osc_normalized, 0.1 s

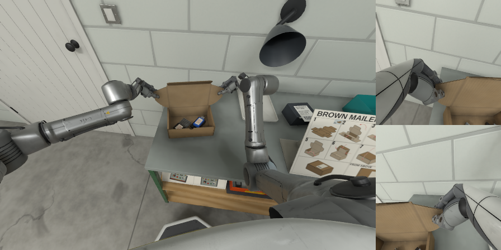R 686 -317 956, 27 62 -73, 92 -40 0, 0, tips 17 42 134, 25 55 135, 6 58 135, -11 45 62. L 733 3 956, 8 -68 -73, -99 -11 0, 0, tips 17 -42 134, 25 -56 134, 6 -58 135, -11 -45 61. Base. Head -13 51. Camera 131 -18 1442, 61 -14 -78, -23 -97 0

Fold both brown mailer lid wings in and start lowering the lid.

[-0.041, 0.019, 0.000, 0.019, -0.011, -0.092, 1.00, 0.000, 0.000, 0.000, 0.000, 0.000, 0.000, 0.000, 0.000, 0.000, 0.000, 0.000, 0.000, -0.046, -0.008, -0.003, -0.020, -0.009, 0.094, 1.00, 0.000, 0.000, 0.000, 0.000, 0.000, 0.000, 0.000, 0.000, 0.000, 0.000, -0.006, -0.005, 0.000, 0.000, 0.000, 0.000, 0.000]
